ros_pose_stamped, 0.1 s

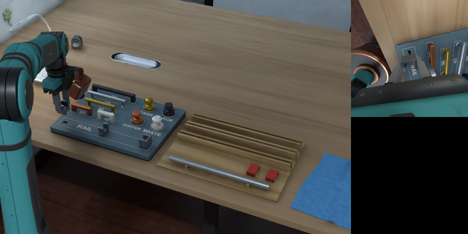R 631 168 845, 0 0 -100, 99 -16 0, 35. Camera -801 -661 1935, 78 24 -58, 28 -96 -2
pose: {position: {x: 0.6310, y: 0.1684, z: 0.8449}, orientation: {x: 0.762, y: 0.648, z: 0.000, w: 0.002}}
gripper: {position: 0.0352}

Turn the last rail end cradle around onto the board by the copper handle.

pose: {position: {x: 0.6319, y: 0.1700, z: 0.8258}, orientation: {x: 0.761, y: 0.648, z: 0.001, w: 0.002}}
gripper: {position: 0.0255}
